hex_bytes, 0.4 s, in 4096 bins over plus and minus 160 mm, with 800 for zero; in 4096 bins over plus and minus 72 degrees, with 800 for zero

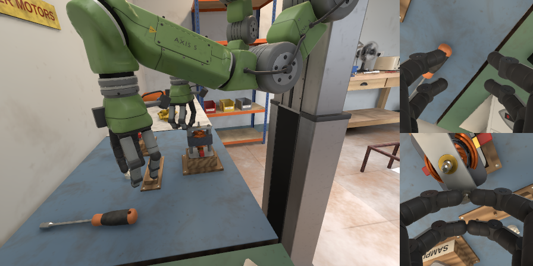R -66 213 582, 0 100 0, -33 0 -94, 6, tips 18 -11 130, 18 11 130, -18 7 129, -18 -7 129. L -135 193 307, 0 100 0, 63 0 -77, 45, tips 18 30 146, 18 -31 147, -18 -30 146, -18 30 147. Base. Camera 1174, -2 37 93, 100 6 0

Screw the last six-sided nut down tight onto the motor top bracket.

81B7957FD8077F8B24F8B8007F680D80082681D80080B8038007FE806800800800800800800A59800800800800800800800800800800800800800800800
